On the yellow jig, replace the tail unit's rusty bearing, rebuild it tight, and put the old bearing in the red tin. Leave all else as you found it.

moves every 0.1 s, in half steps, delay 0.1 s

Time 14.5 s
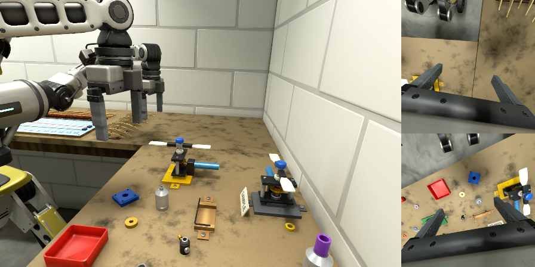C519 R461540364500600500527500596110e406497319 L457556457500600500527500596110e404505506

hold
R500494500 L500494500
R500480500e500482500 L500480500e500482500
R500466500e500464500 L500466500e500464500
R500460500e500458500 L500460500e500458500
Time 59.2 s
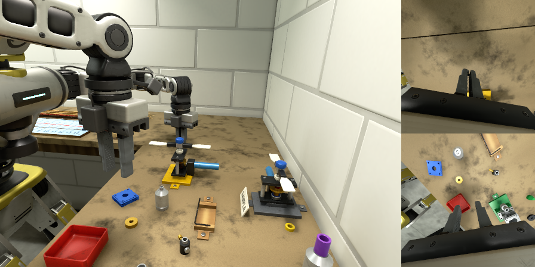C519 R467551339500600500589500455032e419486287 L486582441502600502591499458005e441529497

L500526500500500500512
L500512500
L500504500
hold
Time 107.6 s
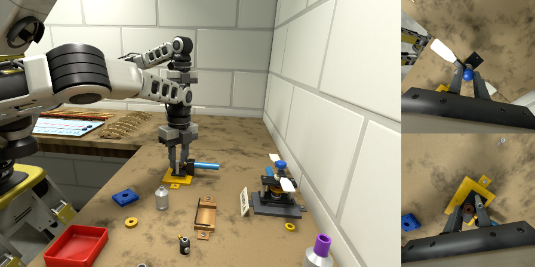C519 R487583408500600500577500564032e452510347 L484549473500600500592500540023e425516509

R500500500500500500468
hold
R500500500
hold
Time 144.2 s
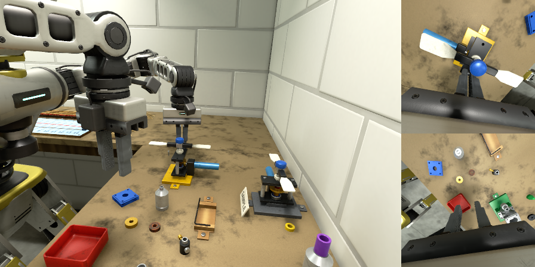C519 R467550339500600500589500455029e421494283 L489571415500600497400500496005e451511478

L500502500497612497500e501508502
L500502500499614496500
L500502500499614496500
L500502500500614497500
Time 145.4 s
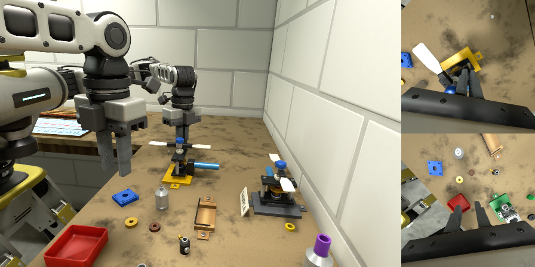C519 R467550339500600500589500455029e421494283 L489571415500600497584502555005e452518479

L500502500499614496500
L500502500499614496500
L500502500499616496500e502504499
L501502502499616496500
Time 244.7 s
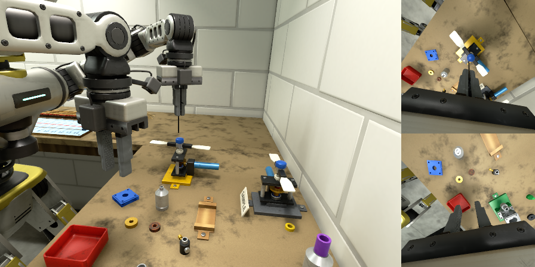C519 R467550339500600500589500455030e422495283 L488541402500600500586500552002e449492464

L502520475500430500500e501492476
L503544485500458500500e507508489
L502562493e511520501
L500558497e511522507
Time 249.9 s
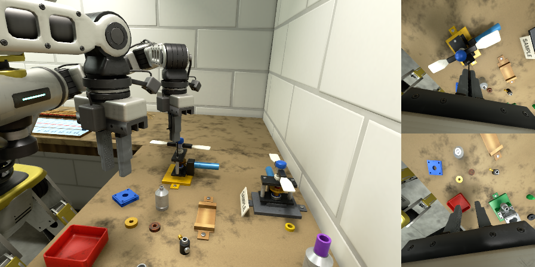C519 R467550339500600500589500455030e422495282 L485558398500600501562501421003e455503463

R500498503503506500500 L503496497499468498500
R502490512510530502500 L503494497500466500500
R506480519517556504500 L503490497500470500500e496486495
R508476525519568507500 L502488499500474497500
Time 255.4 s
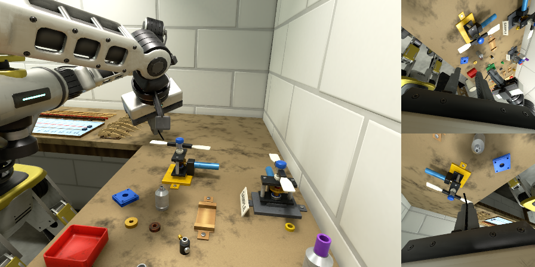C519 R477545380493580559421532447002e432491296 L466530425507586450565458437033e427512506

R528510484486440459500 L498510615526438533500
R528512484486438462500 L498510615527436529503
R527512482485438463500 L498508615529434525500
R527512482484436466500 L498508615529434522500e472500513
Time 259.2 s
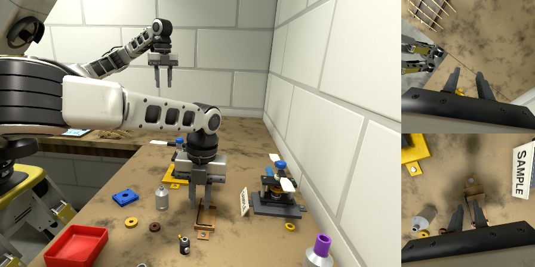C519 R504585364500600500599500489022e452515317 L464533483500600500593500536036e408511515

R496426498500502500504
R476436484500506500500
R451452471498510501506
R434474459498514501500e463464437
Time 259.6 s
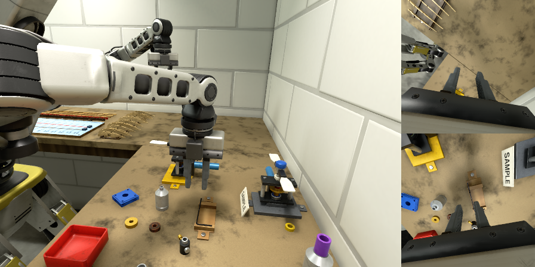C519 R500571362500600500599500486032e449507314 L464533483500600500593500536036e408511515

R424494454500516500506e456472430
R424506454501516502500e455484431
R430514457501514502500
R457526474500508500500
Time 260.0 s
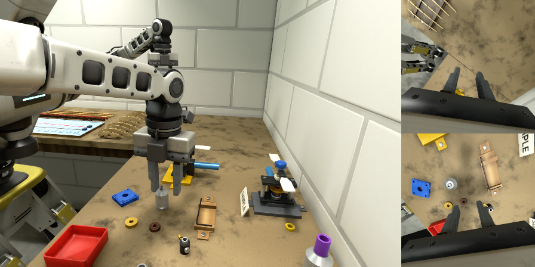C519 R484570352500600500597500475038e440501299 L464533483500600500593500536036e408511515

R482534489
R496526498500500503500
hold
hold
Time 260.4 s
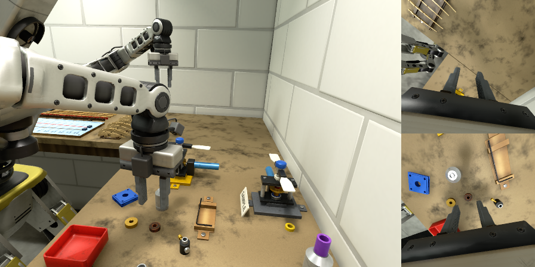C519 R480575350500600500596500473038e437503294 L464533483500600500593500536036e408511515

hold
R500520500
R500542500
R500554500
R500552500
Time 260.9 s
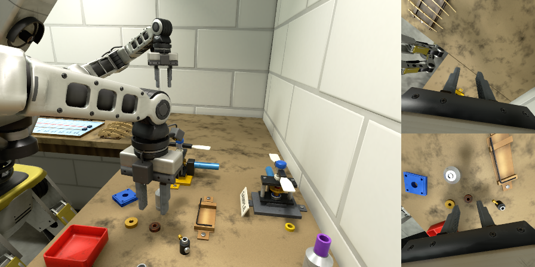C519 R480580350500600500596501473038e438505294 L464533483500600500593500536036e408511515

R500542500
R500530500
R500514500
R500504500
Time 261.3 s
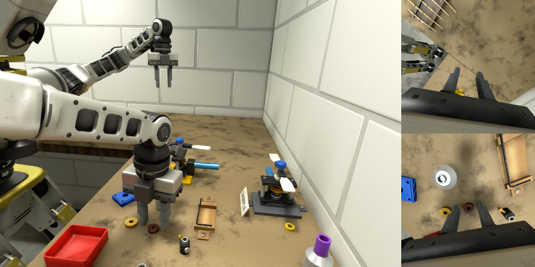C519 R480589350499600500596501473038e440509294 L464533483500600500593500536036e408511515

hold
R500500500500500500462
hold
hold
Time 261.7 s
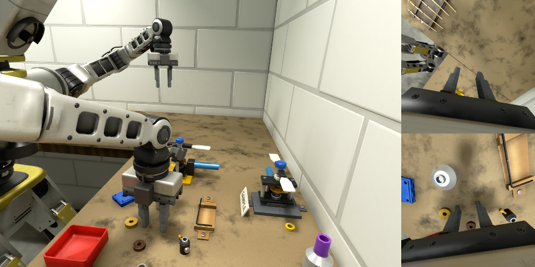C519 R480590350500600500596500473018e440510294 L464533483500600500593500536036e408511515

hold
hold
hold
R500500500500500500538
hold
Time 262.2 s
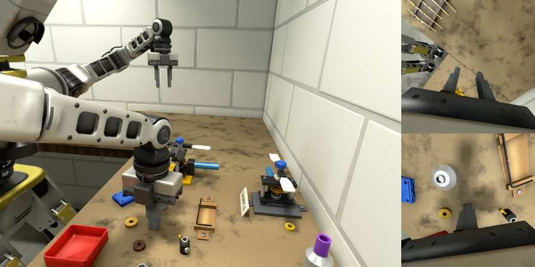C519 R480590350500600500596500473000e440510294 L464533483500600500593500536036e408511515

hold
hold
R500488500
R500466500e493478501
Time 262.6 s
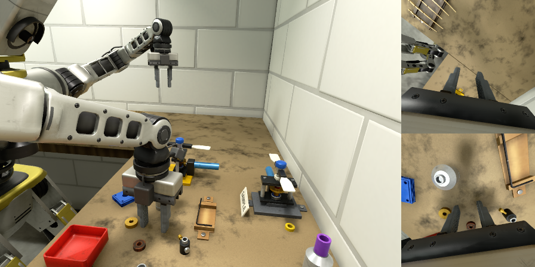C519 R480589350499600500596501473038e441510294 L464533483500600500593500536036e408511515

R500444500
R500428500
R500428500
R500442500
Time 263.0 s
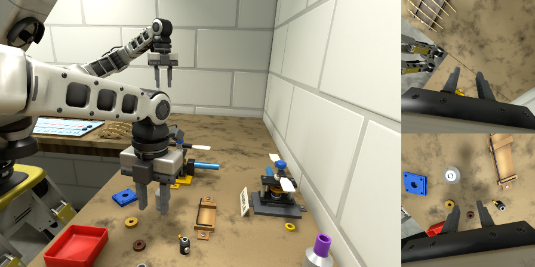C519 R480576350500600500596500473038e438504294 L464533483500600500593500536036e408511515

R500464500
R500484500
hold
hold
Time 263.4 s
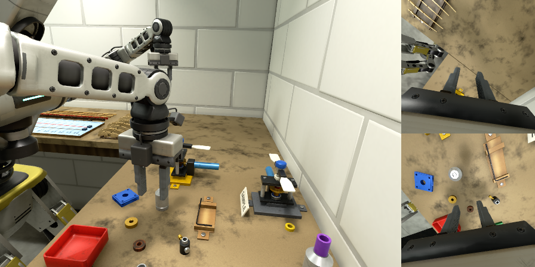C519 R480569350500600500596500473038e436501294 L464533483500600500593500536036e408511515

R493500482
R485500460
R479506444
R476514441e462508456
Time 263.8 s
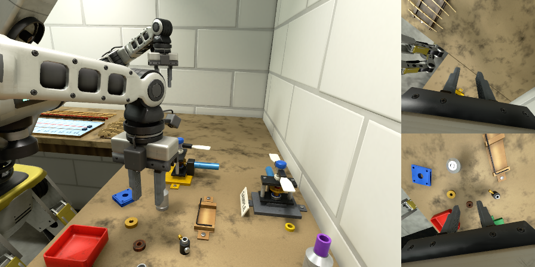C519 R477569344500600500596500473038e434501290 L464533483500600500593500536036e408511515

R483524462e477508473
R494530487
R500522497
hold
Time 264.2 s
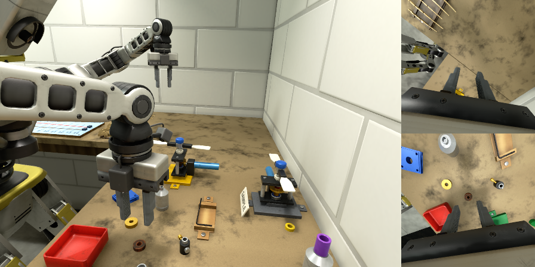C519 R475575337499600500596501473038e429504284 L464533483500600500593500536036e408511515

R500500500
hold
R500504500
R500520500
R500540500
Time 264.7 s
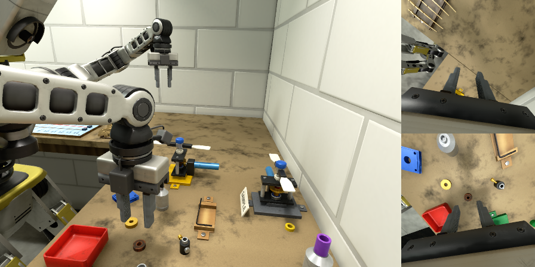C519 R475575337500600500596500473038e429504284 L464533483500600500593500536036e408511515

R500550500
R500552500
R498544501
R498530501
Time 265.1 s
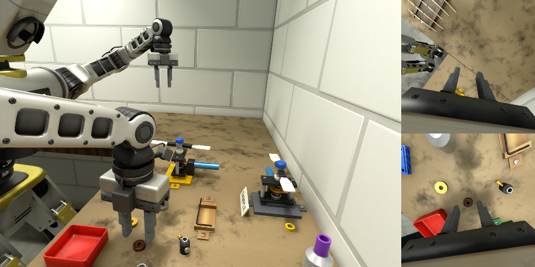C519 R475585337499600500596501473038e431508284 L464533483500600500593500536036e408511515

R500514500
hold
hold
R500500500499500498462
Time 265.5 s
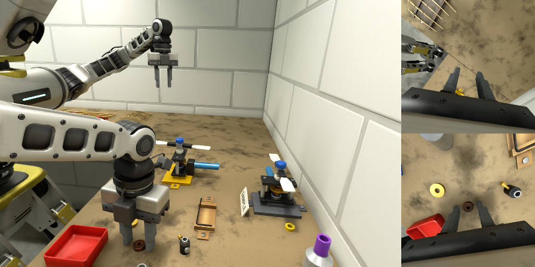C519 R475590337500600500596500473038e432510284 L464533483500600500593500536036e408511515

hold
R500500500500500500500
hold
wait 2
R500474500
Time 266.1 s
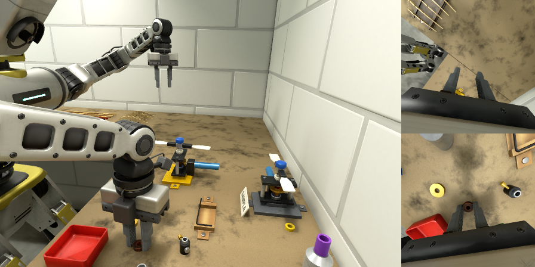C519 R475590337500600500596500473023e432510284 L464533483500600500593500536036e408511515

R500446500e487472498
R494422500e480464496
R485414497e474466491
R455436494500492500500e461478478
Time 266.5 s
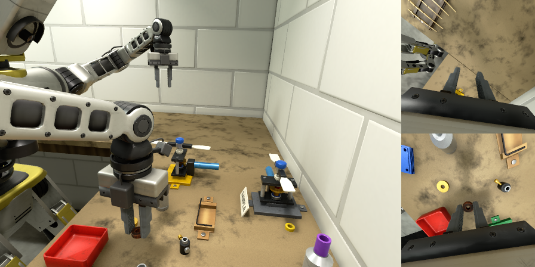C519 R474579337500600500596500473023e429505283 L464533483500600500593500536036e408510515

R426466490500484500500e449492465
R410492487500482500500e445504460
R409506488501484502500
R423510489500486503500
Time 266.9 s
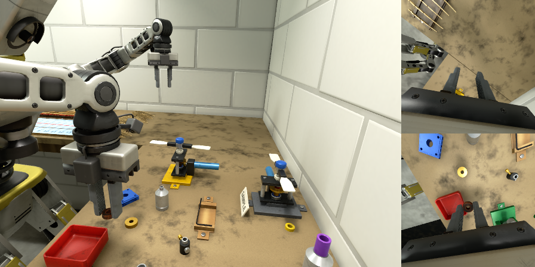C519 R460570335501600500598499482023e419503276 L464533483500600500593500536036e408511515

R444508493498490501500
R471506496
R490502498
hold
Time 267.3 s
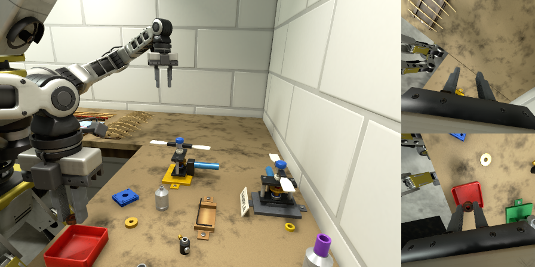C519 R447572333501600500599499489023e412506271 L464533483500600500593500536036e408511515

hold
R503526503501498502500
R504554502
R503564500
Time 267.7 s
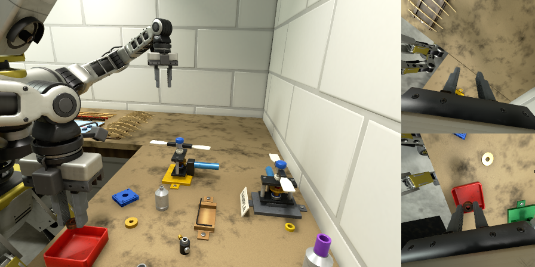C519 R447576333500600500600500490023e412507271 L464533483500600500593500536036e408511515

R501562502
R500548500
R500530500499500498511
R500514500
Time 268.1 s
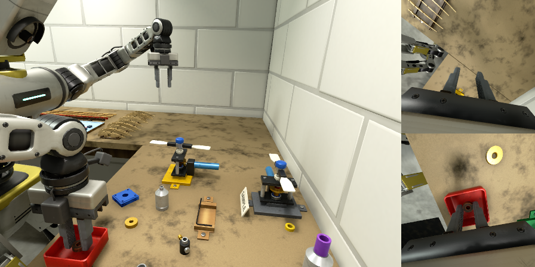C519 R448588333500600500599500490023e416512272 L464533483500600500593500536036e408511515

hold
hold
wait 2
R500474500
R500448500502500499505
